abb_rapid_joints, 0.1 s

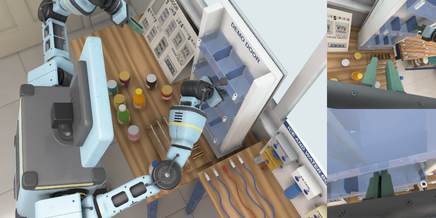R joints 113 -10 -75 58 51 -74 52, 651 138 410, 68 20 -71, 28 -96 -1, 3. L joints 139 96 -73 123 111 -84 38, 367 404 527, 64 -33 -69, -8 -92 37, 18. Torso joints 461. Base. Camera 253 -499 1712, 11 42 -90, 98 -18 4
T_ROB_R: MoveAbsJ [112.8,-9.6,-75.1,57.8,50.5,-74.5,51.5], vmax, fine, tool0;
T_ROB_R: g_MoveTo 3.0;
T_ROB_L: MoveAbsJ [139.1,96.0,-72.7,122.7,110.9,-84.0,37.7], vmax, fine, tool0;
T_ROB_L: g_MoveTo 18.0;
Set_torso [461.5];
Set_base [0.0,0.0,0.0];

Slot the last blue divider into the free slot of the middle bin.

T_ROB_R: MoveAbsJ [112.2,-9.0,-77.3,58.7,50.8,-73.0,53.0], vmax, fine, tool0;
T_ROB_R: g_MoveTo 0.0;
T_ROB_L: MoveAbsJ [139.1,96.0,-72.8,122.7,110.9,-83.9,37.7], vmax, fine, tool0;
Set_base [-0.1,0.1,0.0];
